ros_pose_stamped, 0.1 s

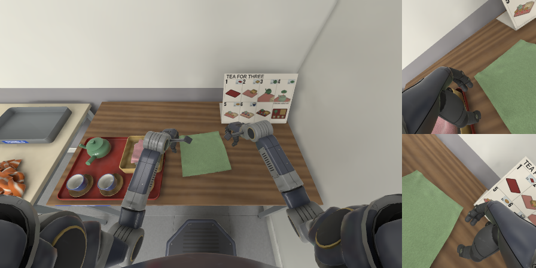R 526 -152 132, -2 5 -100, 96 27 0, 49, tips 15 15 124, 24 79 125, 6 79 125, -10 40 66, -21 39 59. L 491 124 134, 1 -6 -100, -100 -4 -1, 50, tips 15 -14 125, 24 -79 125, 7 -79 125, -10 -40 66, -21 -39 59. Base. Head 0 54. Camera 106 -1 766, 58 0 -82, 0 -100 0
right_pose: {position: {x: 0.5257, y: -0.1515, z: 0.1321}, orientation: {x: -0.605, y: -0.796, z: -0.016, w: 0.022}}
right_gripper: {position: 0.0493}
right_thumb: {thumb_x: 0.0149, thumb_y: 0.0147, thumb_z: 0.1243}
right_index: {index_x: 0.0236, index_y: 0.0789, index_z: 0.1252}
right_middle: {middle_x: 0.0063, middle_y: 0.0790, middle_z: 0.1252}
right_ring: {ring_x: -0.0099, ring_y: 0.0400, ring_z: 0.0656}
right_little: {little_x: -0.0210, little_y: 0.0391, little_z: 0.0594}
left_pose: {position: {x: 0.4910, y: 0.1242, z: 0.1335}, orientation: {x: 0.719, y: -0.694, z: 0.025, w: 0.020}}
left_gripper: {position: 0.0499}
left_thumb: {thumb_x: 0.0150, thumb_y: -0.0145, thumb_z: 0.1246}
left_index: {index_x: 0.0238, index_y: -0.0794, index_z: 0.1253}
left_middle: {middle_x: 0.0065, middle_y: -0.0795, middle_z: 0.1253}
left_ring: {ring_x: -0.0099, ring_y: -0.0398, ring_z: 0.0661}
left_little: {little_x: -0.0212, little_y: -0.0388, little_z: 0.0592}
base: {forward: 0.0000, left: 0.0000, turn_left: 0.000}
head: {pan: -0.002, tilt: 0.951}

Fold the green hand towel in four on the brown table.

right_pose: {position: {x: 0.5267, y: -0.1488, z: 0.1255}, orientation: {x: -0.605, y: -0.796, z: -0.016, w: 0.022}}
right_gripper: {position: 0.0491}
right_thumb: {thumb_x: 0.0151, thumb_y: 0.0143, thumb_z: 0.1244}
right_index: {index_x: 0.0236, index_y: 0.0791, index_z: 0.1254}
right_middle: {middle_x: 0.0061, middle_y: 0.0792, middle_z: 0.1252}
right_ring: {ring_x: -0.0099, ring_y: 0.0409, ring_z: 0.0660}
right_little: {little_x: -0.0214, little_y: 0.0385, little_z: 0.0595}
left_pose: {position: {x: 0.4920, y: 0.1219, z: 0.1280}, orientation: {x: 0.719, y: -0.694, z: 0.025, w: 0.020}}
left_gripper: {position: 0.0502}
left_thumb: {thumb_x: 0.0151, thumb_y: -0.0142, thumb_z: 0.1247}
left_index: {index_x: 0.0238, index_y: -0.0790, index_z: 0.1253}
left_middle: {middle_x: 0.0065, middle_y: -0.0787, middle_z: 0.1252}
left_ring: {ring_x: -0.0099, ring_y: -0.0397, ring_z: 0.0661}
left_little: {little_x: -0.0210, little_y: -0.0388, little_z: 0.0592}
base: {forward: -0.0001, left: 0.0000, turn_left: 0.000}
